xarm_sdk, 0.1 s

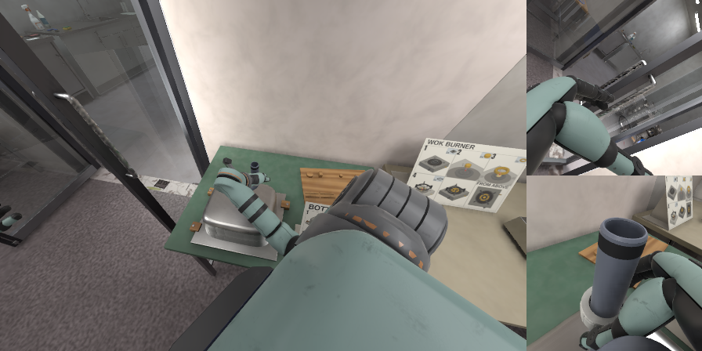R 387 -364 226, 45 -31 -84, -57 -82 0, 61, tips 14 2 105, 18 76 106, 4 75 106. L 480 150 502, 43 -90 10, -88 -39 27, 81, tips 13 10 103, 18 -89 104, 3 -89 105. Base. Head -46 49. Camera 53 -56 783, 45 -47 -76, -72 -70 1
right.set_servo_cartesian([387.1, -363.6, 226.4, -179.7, -33.2, -35.1])
right.set_gripper_position(645)
right.move_thumb(13.5, 1.9, 104.8)
right.move_index(17.6, 76.0, 105.7)
right.move_middle(3.6, 75.3, 105.7)
left.set_servo_cartesian([480.1, 150.0, 502.3, 70.2, -73.3, 44.5])
left.set_gripper_position(850)
left.move_thumb(12.7, 10.3, 103.3)
left.move_index(17.8, -89.0, 104.3)
left.move_middle(3.4, -89.5, 105.3)
base.move(0.0, 0.0, 0.0)
head.move(-46.0, 48.8)

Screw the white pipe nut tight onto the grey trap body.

right.set_servo_cartesian([386.9, -363.4, 226.3, -179.7, -33.1, -31.4])
right.set_gripper_position(649)
right.move_thumb(13.2, 2.2, 104.8)
right.move_index(17.5, 76.6, 105.7)
right.move_middle(3.7, 76.0, 105.7)
left.set_servo_cartesian([479.9, 150.0, 502.4, 70.4, -73.3, 44.3])
base.move(0.1, 0.0, 0.0)
head.move(-45.9, 48.8)
